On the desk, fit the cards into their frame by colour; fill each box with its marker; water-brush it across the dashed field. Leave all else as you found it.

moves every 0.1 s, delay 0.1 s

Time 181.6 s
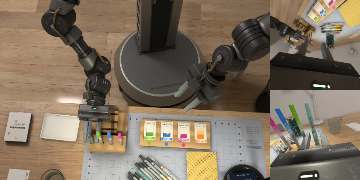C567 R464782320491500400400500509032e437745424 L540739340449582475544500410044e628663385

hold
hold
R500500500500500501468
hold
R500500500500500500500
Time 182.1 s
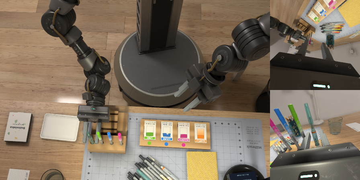C567 R464782320491500400400500509021e437745424 L540739340449582475544500410044e628663385

hold
hold
hold
R500496500
R500489500
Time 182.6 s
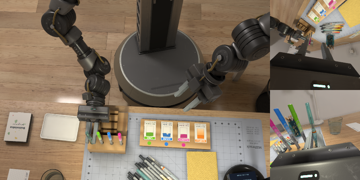C567 R464782320491500400400500509013e437745424 L540739340449582475544500410044e628663385

R500480500
R500471500
R501467503
R500467507
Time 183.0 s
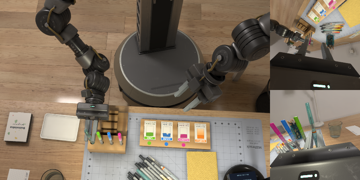C567 R464772320491500400400500509013e431741424 L540739340449582475544500410044e628663385

R503475516
R507484527500499500500e488495510
R520494530500495500500e494500510
R535498523499491500500e501503505
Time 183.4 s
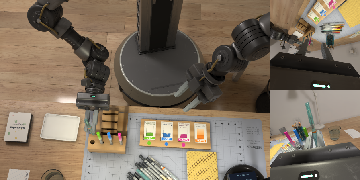C567 R466766327492500400400500508013e427739426 L540739340449582475544500410044e628663385

R550500513499487500500
R559500507500485500500
R563500505500483500500
R563500506500483500500
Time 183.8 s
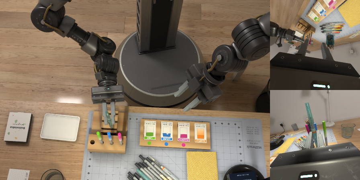C567 R488766332512500401401500488013e430742426 L540739340449582475544500410044e628663385

R563500506500483500500
R563500507500483500500e516503484
R563499506500483500500
R562500506500483500500
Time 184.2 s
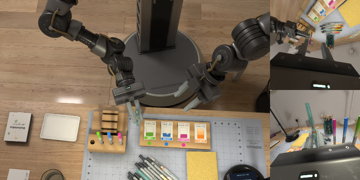C567 R512765334533500406406500467013e436743420 L540739340449582475544500410044e628663385

R562500506500483500500
R561500507500483500500
R554496507500485500500
R541491505500488501500
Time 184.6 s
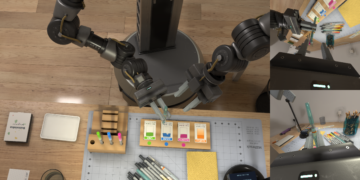C567 R533765336551499414414500449013e442744416 L540739340449582475544500410044e628663385

R526483503500492501500
R512475501
R503474501
R499477501
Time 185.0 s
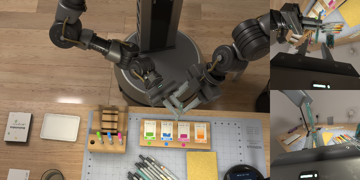C567 R542757337558500419419500442013e444742410 L540739340449582475544500410044e628663385

R499486501
hold
R500498499
hold
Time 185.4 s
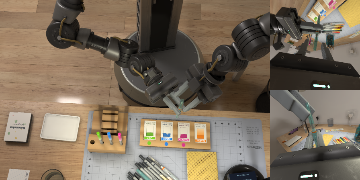C567 R542754337558500419419500442013e443741410 L540739340449582475544500410044e628663385

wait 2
R500500501
hold
R500500502
R500500502501500500500
hold
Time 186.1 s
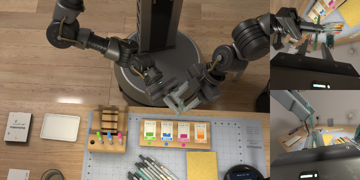C567 R542754337558500419419500442013e443741410 L540739340449582475544500410044e628663385

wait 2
L500500500500500500460
L500500500500500500460
L500500500500500500460
L500500501500500500462
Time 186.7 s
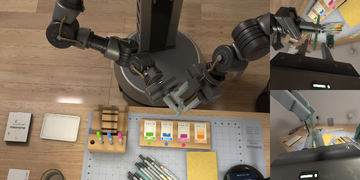C567 R542754338558501419419500442013e443741410 L540739340449582475544500410031e628663385

hold
L500500500
hold
hold
R500500500
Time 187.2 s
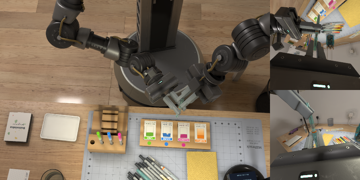C567 R542754337558501419419500442013e443741410 L540739340449582475544500410012e628663385

R500502500
R500507501
R500513501
R500521501e505504502
R499529501
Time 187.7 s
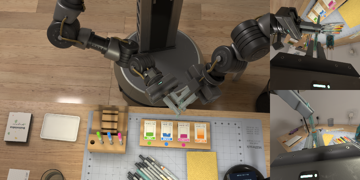C567 R542758338558500419419500442013e444742411 L539739340449582475544500410012e628663385

R500525500
R501520500
R501512500
hold
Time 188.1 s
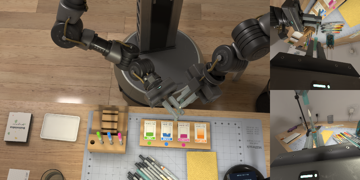C567 R542765338558501419419500442013e446744412 L540739340448582475544500410012e628663385

hold
R500500500
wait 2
R500500500500500500506e501498497
Re501496492
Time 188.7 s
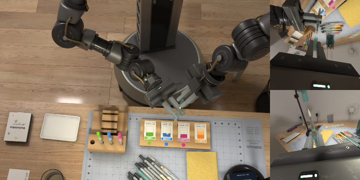C567 R542766338558501419419500442013e446744412 L540739340449582475544500410012e628663385

Re501493488
R500500500501501498500e502494488
R502500499506502492500e504501498
R504502499513503484500
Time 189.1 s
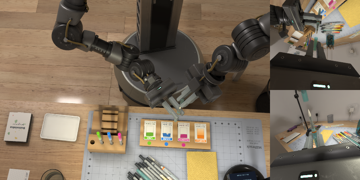C567 R542766338558500419419501442014e447742408 L540739340449582475544500410012e628663385

R507504498522505473500
R508505498527507464500
R509506497530508459500
R509507497530509458500
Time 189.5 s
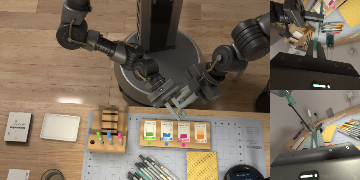C567 R545768337553503415425548455014e453748414 L539739340449582475544500410012e628663385

R510507496529510458500
R510507497528510457500
R509506497527511456500
R509506497526511455500
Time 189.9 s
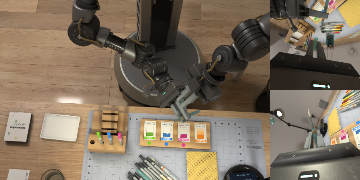C567 R548771335544508411463592490014e463754421 L540739340449582475544500410012e628663385

R509506497524512455500e530511519
R509506497523512455500e531509518
R509505497522513454500e533508519
R509506498521513454500
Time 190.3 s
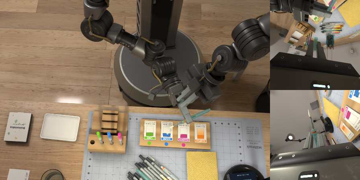C567 R551773334537511408516597518014e472757427 L540739340449582475544500410012e628663385

R510506498520514454500
R509506498519514453500
R509506497518515453500
R509507497516515454500e537499516
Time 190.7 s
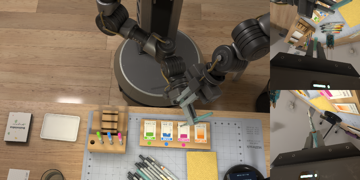C567 R555775333527515405573561531014e486759435 L540739340449582475544500410012e628663385

R508508498513514460500e531497510
R506509499510511468500
R503509499506507480500
R502509500503503491500
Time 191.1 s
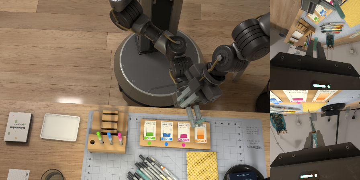C567 R558779332519520404598504520014e500758440 L540739340449582475544500410012e628663385

R500505500
R500502500
R500500500500500500500
hold
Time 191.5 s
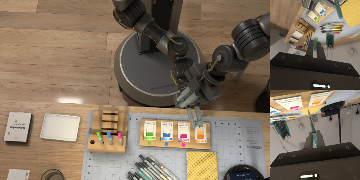C567 R558781332518520404598500519014e500758440 L540739340449582475544500410012e628663385

R500499500
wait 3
R493505491
R487509483
R483511480
R485511485
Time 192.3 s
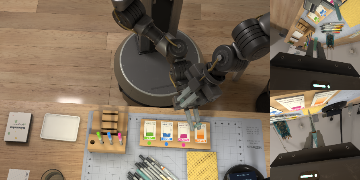C567 R555783328518520404598500518014e498758437 L540739340449582475544500410012e628663385

R490508492
R496504497
R495502501
R491501501
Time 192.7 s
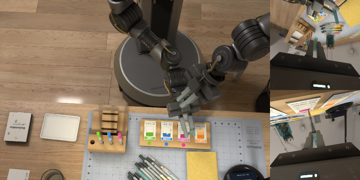C567 R552785325518520404598500519014e497758435 L540739340449582475544500410012e628663385

R488501501
R489501501
R493501504
R498501506
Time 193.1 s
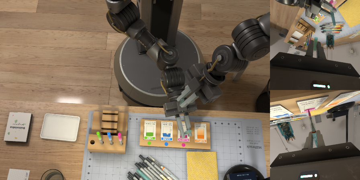C567 R548785325518520404598500519014e493759437 L539739340449582475544500410012e628663385

R505501505
R511501502
R514501500
R513501500
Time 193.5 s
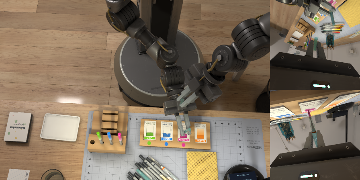C567 R550785326518520404598500518014e496759437 L539739340449582475544500410012e628663385

R508501503
R503501506
R496501506
R490501504
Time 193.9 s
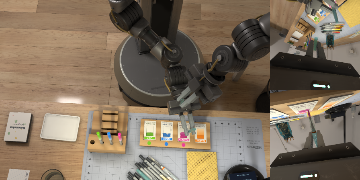C567 R552785327518520404598500519014e497758437 L540739340449582475544500410012e628663385

R487501502
R488501501
R493501503
R498501505
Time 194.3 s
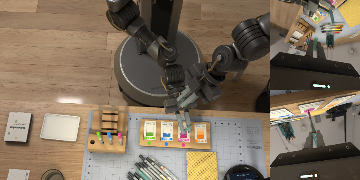C567 R549785328518520404598500519014e494759439 L540739340449582475544500410012e628663385

R505501505
R510501503
R513501501
R512501500
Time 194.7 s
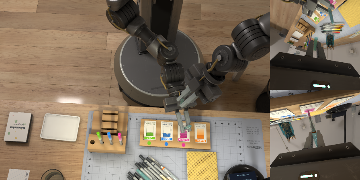C567 R550785330518520404598500519014e494759440 L539739340449582475544500410012e628663385

R508501503
R503501505
R496500506
R491501504
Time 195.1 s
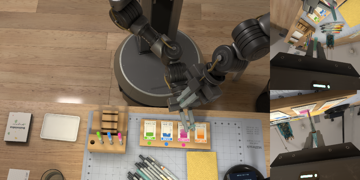C567 R553785330518520404598500518014e497759440 L540739340449582475544500410012e628663385

R488501502
R489501500
R492501500
R496500500
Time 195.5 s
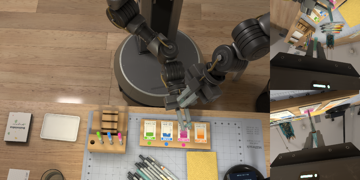C567 R549785331518520404598500519014e493760442 L540739340449582475544500410012e628663385

R499498500
R499496500
R494491502e491501500
R488488504
